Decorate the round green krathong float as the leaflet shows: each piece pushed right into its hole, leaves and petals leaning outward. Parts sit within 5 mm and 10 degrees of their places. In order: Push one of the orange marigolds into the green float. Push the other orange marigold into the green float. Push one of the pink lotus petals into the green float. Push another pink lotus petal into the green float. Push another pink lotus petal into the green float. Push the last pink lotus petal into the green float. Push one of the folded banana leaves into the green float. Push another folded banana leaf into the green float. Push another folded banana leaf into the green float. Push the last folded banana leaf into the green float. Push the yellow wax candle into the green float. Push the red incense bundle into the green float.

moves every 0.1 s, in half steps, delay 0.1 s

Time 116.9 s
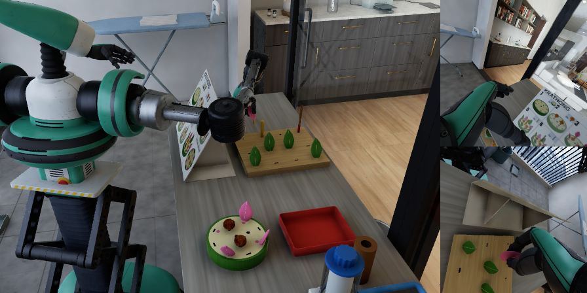C532 R524662563541591509416533544003t515537624i524554626m507555626r490542558l478542552e501620473 L401633626581551471467499406096t515512623i521394624m504394625r487393622l472396602e311670575

B487501469
Rt502508498i499495498m499496498 B482502457
B477502447
R498498496 B474503438
B471504431
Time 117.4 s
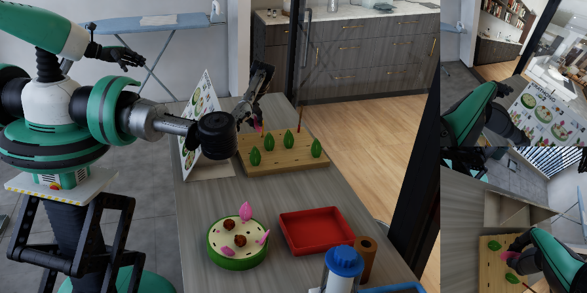C532 R529662531542591502424533556003t515537625i524554626m506555625r490542558l478542552e490620442 L417633612575551459453499412096t515512623i521394624m504394625r487393622l472396602e321670576

B469504427
B468504425
B469504425
B470504428
B472503433
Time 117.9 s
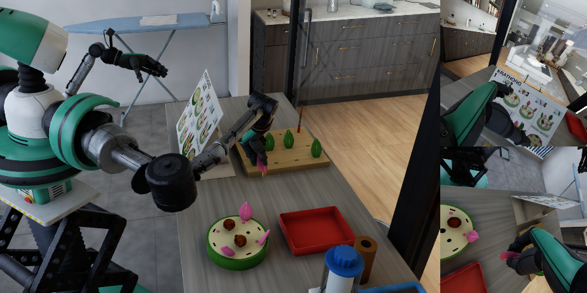C532 R524662472541591491443533575003t515537625i524554626m506555625r490542558l478542552e462620397 L439632580561551440430499428096t515512623i521394624m504394625r487393622l472396602e337670573

B474503440
B478502450
B483501461
B489501473
B495501486
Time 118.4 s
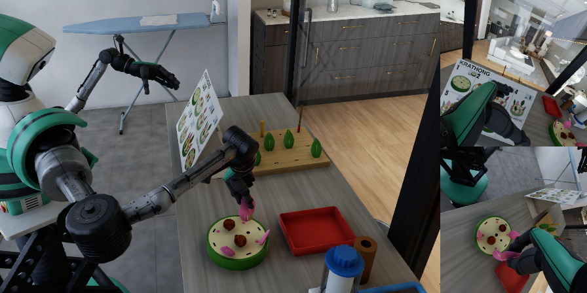C532 R510662433538591484458533585003t515537625i524554626m506555625r490542558l478542552e439620374 L448632556548551429418499443096t515512623i521394624m504394625r487393622l472396602e346670568

hold
hold
hold
hold
hold
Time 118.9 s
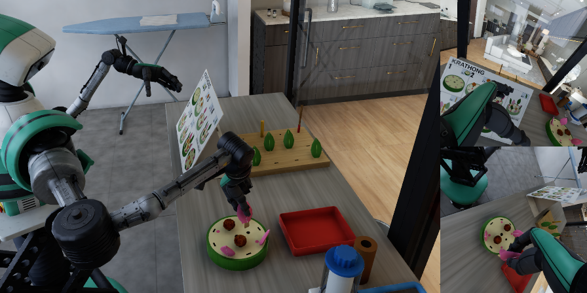C532 R510662431538591483459533585003t515537625i524554626m506555625r490542558l478542552e438620373 L449633555547551428417499444096t515512623i521394624m504394625r487393622l472396602e347670568

hold
hold
R489508513500496500500
R474516527500488500500
R466520534500480500500
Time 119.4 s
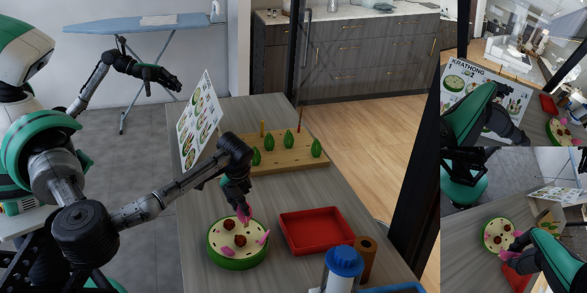C532 R508663433538591484457533584003t515537625i524554626m506555625r490542558l478542552e438620373 L449633555547551429417499444096t515512623i521394624m504394625r487393622l472396602e346670568

R462522540502472500500
R459522542502468500500
R461522542502466502500
R464522540502464502500
R464522538500464502500
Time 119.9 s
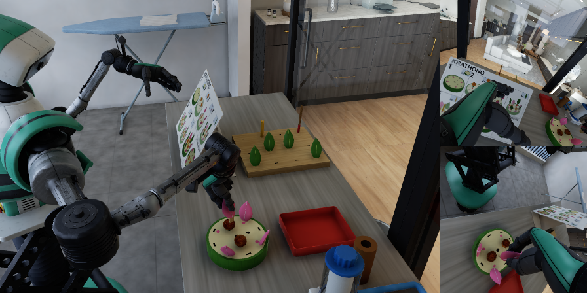C532 R498670445541591496435532569003t515537625i524554626m506555625r490542558l478542552e439619374 L449633555547551429417499444096t515512623i521394624m504394625r487393622l472396602e346670568

R464524536500464500500
R466526534502464500500
R468530532502466502500
R472534530500468502500
R481538523500476502500
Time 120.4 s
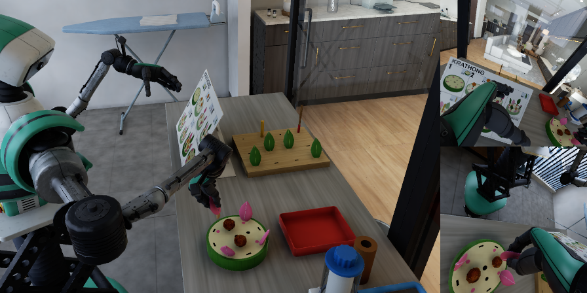C532 R489677455539592510416530544003t515537625i524554626m506555625r490542558l478542552e444619377 L449633555547551429417499444096t515512623i521394624m504394625r487393622l472396602e346670568

R487540513500486500500
R494524506502494500500
hold
hold
hold
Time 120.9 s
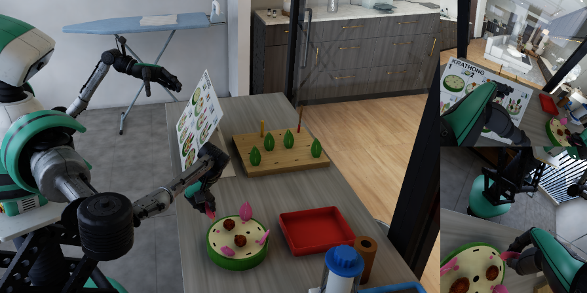C532 R486683457537592515412530536003t515537625i524554626m506555625r490542558l478542552e445620378 L449632555547551429417499444096t515512623i521394624m504394625r487393622l472396602e346670568

hold
hold
R500500498
R500500496
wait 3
R502518504500500502500t501509497
